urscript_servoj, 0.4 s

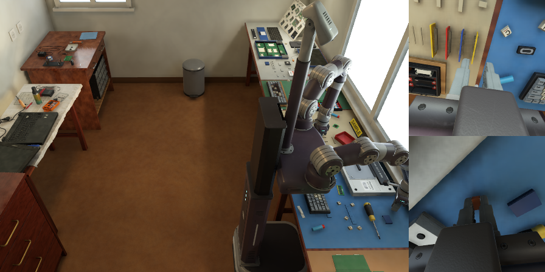R joints -10 80 12 53 0 34 39, 553 -99 26, 1 0 -100, -48 -88 -1, 13. L joints 40 38 38 113 0 -9 -39, 252 348 99, -1 -1 -100, 1 -100 1, 25. Torso joints 802. Base. Camera -454 -1126 1435, 2 75 -66, 100 -2 0
servoj([-0.1782, 1.3948, 0.2112, 0.9276, 0.0045, 0.5945, 0.6746]) # right
rq_move(220) # right
servoj([0.6960, 0.6564, 0.6696, 1.9794, -0.0027, -0.1557, -0.6858]) # left
rq_move(186) # left
set_torso([0.802])
set_base([0.000, 0.000, 0.0000])

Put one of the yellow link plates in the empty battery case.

servoj([-0.1899, 1.0530, 0.3367, 1.2502, 0.0036, 0.4944, 0.8698]) # right
rq_move(255) # right
servoj([0.6968, 0.6556, 0.6700, 1.9805, -0.0036, -0.1566, -0.6857]) # left
set_base([0.000, 0.000, -0.0001])
